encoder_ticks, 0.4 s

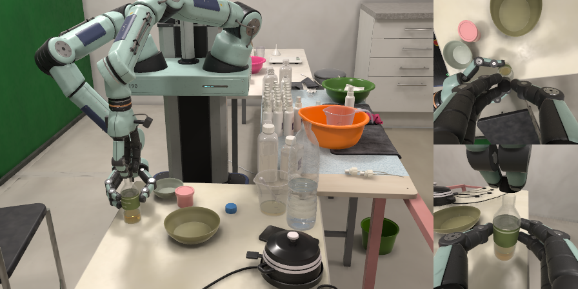R joints 20 85 15 108 8 -92 77, 694 -64 72, 94 24 -26, 25 -97 0, 43, tips 0 -33 176, 15 32 178, -15 34 178. L joints -42 83 -50 56 16 74 163, 703 -61 172, 0 0 -100, 100 -5 0, 15, tips 0 20 176, 15 -16 178, -15 -20 177. Torso joints 451. Camera 1835 325 737, -91 -11 -39, -11 99 -3
2273,3018,2222,3276,2136,1000,2926,43,0,-33,176,15,32,178,-15,34,178,1568,2994,1475,2688,2234,2891,3900,15,0,20,176,15,-16,178,-15,-20,177,451

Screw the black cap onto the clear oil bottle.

2273,3018,2222,3277,2136,1000,2926,29,0,1,162,15,5,169,-15,6,169,1573,3008,1478,2685,2242,2877,3905,1,0,-11,161,15,11,165,-15,5,166,451
